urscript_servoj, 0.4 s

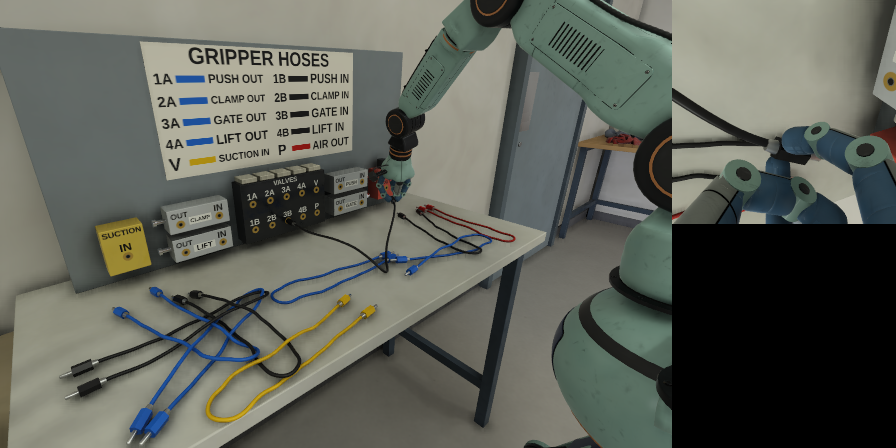R joints 12 42 87 -16 26 38, 610 -174 88, 29 -21 -93, 76 -55 36, 18, tips 0 28 101, 12 1 143, -12 2 143. Torso joints 281. Base. Camera -55 592 413, 72 -59 -37, -64 -77 -1
servoj([0.2135, 0.7258, 1.5196, -0.2836, 0.4509, 0.6553])
rq_move(222)
set_thumb([0.000, 0.028, 0.101])
set_index([0.012, 0.001, 0.143])
set_middle([-0.012, 0.002, 0.143])
set_torso([0.281])
set_base([0.000, 0.000, 0.0000])

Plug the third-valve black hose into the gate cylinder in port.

servoj([0.2445, 0.8068, 1.4288, 0.1386, 0.4298, -0.1813])
rq_move(225)
set_thumb([0.000, 0.028, 0.102])
set_index([-0.010, -0.001, 0.130])
set_middle([0.010, -0.001, 0.130])
set_base([0.000, 0.000, -0.0001])
